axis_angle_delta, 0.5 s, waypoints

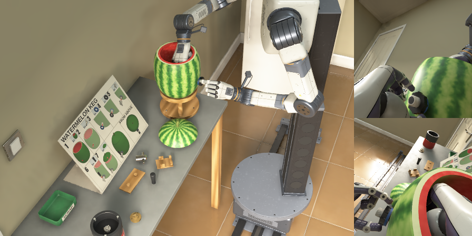R 432 27 230, -30 6 -95, 40 91 -7, 0, tips 16 38 124, 16 54 126, 6 45 63, -10 43 56, -22 42 51. L 374 50 194, 94 -35 0, -24 -67 -70, 30, tips 15 -15 124, 15 -78 126, 7 -43 74, -10 -40 66, -21 -39 60. Base. Camera 323 1679 1593, 8 -71 -70, -100 -6 -5

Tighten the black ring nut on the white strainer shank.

right position: 0.0 0.0 0.0; gripper: 0.0; thumb: 0.1 1.2 -0.4; index: 0.2 -1.2 -0.4; middle: 0.0 0.0 0.0; ring: 0.0 0.0 0.0; little: 0.0 0.0 0.0
left position: 0.0 -0.3 0.1; rotation: 0.98 -0.15 -0.16 0.1; gripper: 0.5; thumb: 0.1 -1.1 -0.1; index: 0.1 1.3 -0.1; middle: 0.0 0.0 -0.1; ring: 0.0 0.0 0.0; little: 0.0 0.0 -0.1
base: 0.0 0.0 0.0
